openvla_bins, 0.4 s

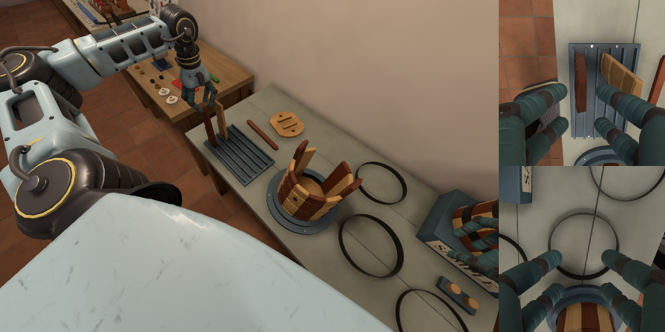R 455 174 345, 0 51 86, -63 66 -40, 35, tips 19 -26 131, 19 26 131, -19 26 131, -19 -26 131. L -163 -217 579, 0 51 86, 75 -57 33, 26, tips 19 21 131, 19 -21 132, -19 -21 131, -19 21 131. Base. Head 32 59. Camera 628, 0 -51 -86

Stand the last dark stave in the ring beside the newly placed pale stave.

128 128 128 128 128 128 82 128 128 128 128 128 128 128 128 128 128 128 128 128 138 146 128 128 128 43 128 123 128 128 133 128 128 133 128 128 124 128 128 128 128 128 128
